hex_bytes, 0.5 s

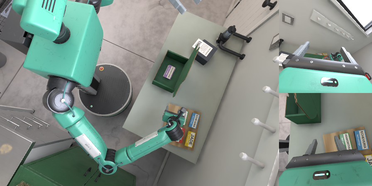R 202 943 77, 18 81 55, 95 1 -31, 61. L 192 521 437, 65 19 -73, -64 -39 -67, 110. Base. Camera 1046, 0 98 19, 100 0 0

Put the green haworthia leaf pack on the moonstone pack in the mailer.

5A8BF994383B80D79671F800800800800800800000800800800
